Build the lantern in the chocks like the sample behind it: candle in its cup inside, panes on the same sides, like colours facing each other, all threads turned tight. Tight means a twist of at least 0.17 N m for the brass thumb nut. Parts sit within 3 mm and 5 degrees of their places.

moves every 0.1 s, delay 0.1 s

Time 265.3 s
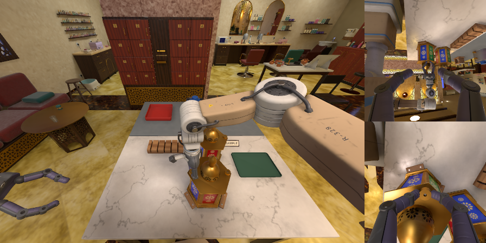C539 R509630322505600500475501597018t500482645i500517646e554539313 L408599287579557522473500596049t500533646i500468647e358545215

R502493499499475499500t500497500i500504500
R501491499498462500500
R501490499497452500500e497484497
R501492499497447500500t500499500i500501500e495483496
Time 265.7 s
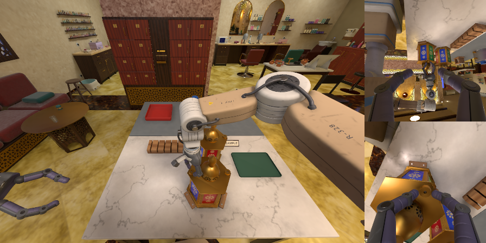C539 R509628322505600500436504577025t500479646i500520646e554536313 L408599287579557522473500596049t500533646i500468647e358545215

R501495498497447500500t500498500i500502500e494487496
R501498498497447500500e496490497
R502499499497447500500i500502501
R502499500497448500500
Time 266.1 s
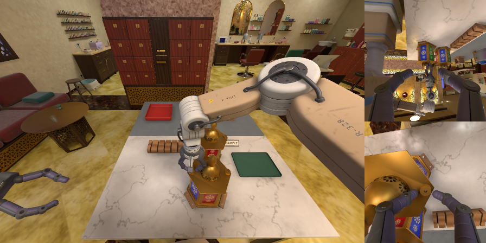C539 R509626322506600500400506506028t500477646i500522646e552529312 L408599288579557522473500596049t500533646i500468647e358545215

R501498499495448500500e490490495
R500499499493447498500
R500499500492448496500
R500499499493448494500e475504492
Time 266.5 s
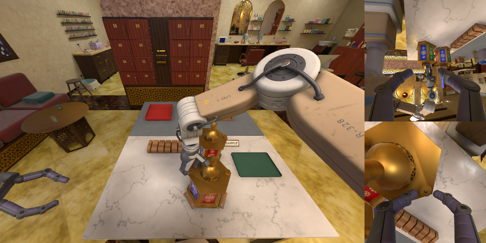C539 R509626322509600496426504433030t500477646i500523647e548525309 L408599288579557522473500596049t500533646i500468647e358545215

R500499499494447493500e477511494
R501502498495449495500e485512497
R502506498497449498500e492509499
R502507498498455501500e500504501
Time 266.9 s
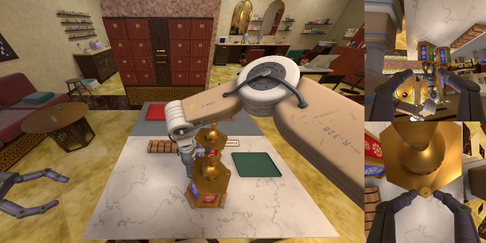C539 R509627322519598499496500400030t500477646i500523647e540528307 L408599288579557522473500596049t500533646i500468647e358545215

R502506498498461503500e507500503
R502504498498473503500
R502502499498484502500
R501500499499493501500
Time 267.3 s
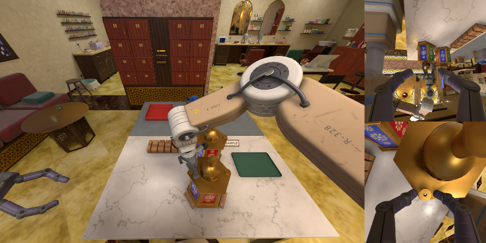C539 R509630322515599505545498411030t500477646i500523647e542528308 L408599288579557522473500596049t500533646i500468647e358545215

hold
hold
hold
R502498499500501500500t500504501i500495500
R502498499500502500500
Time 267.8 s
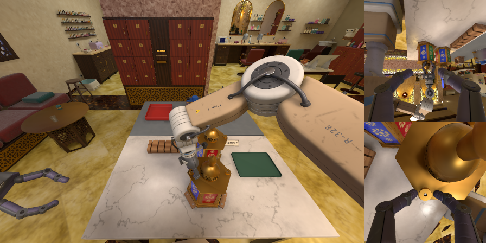C539 R509630322514599505549497413030t500477646i500523647e543528308 L408599288579557522473500596049t500533646i500468647e358545215

Rt500504500i500495500
R501499498501502500500
Rt500510496i500486495
R501499498500502500500t500518492i500474488
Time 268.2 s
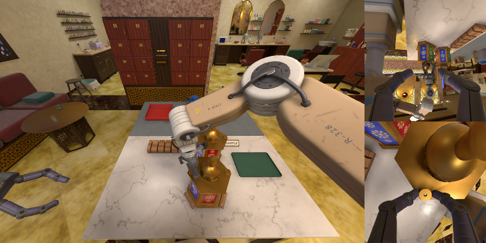C539 R509630322515599505546498411022t500480646i500519647e543528308 L408599288579557522473500596049t500533646i500468647e358545215

R501499499501509499500t500523489i500468483
R501498499502517498500
R500498499502532497500t500523490i500468483
R501498500503546498500t500523489i500467482
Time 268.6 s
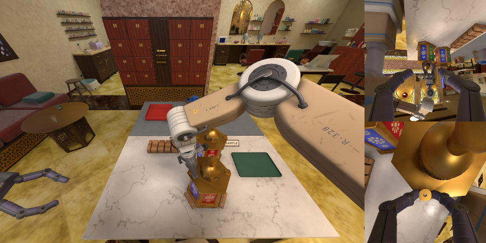C539 R509630321517598504533499406018t500482645i500517646e541529308 L408599287579557522473500596049t500533646i500468647e358545215

R501498499504553501500t500520491i500470485
R503498499505555505500t500521491i500469484e517509508
R503498499507557507500t500516494i500477490e522502508
R503498499508557507500t500517493i500476489
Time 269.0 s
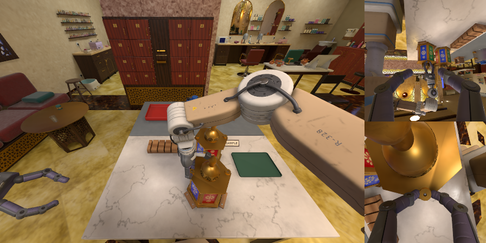C539 R510630321516599496460503409017t500483645i500517646e544534310 L408599287579557522473500596049t500533646i500468647e358545215

R503498499508556505500t500520491i500472486e517504505
R502498499507557503500t500522489i500470484e508502502
R502498499506556501500t500524488i500467482e501499500
R502498499504557500500e500499500
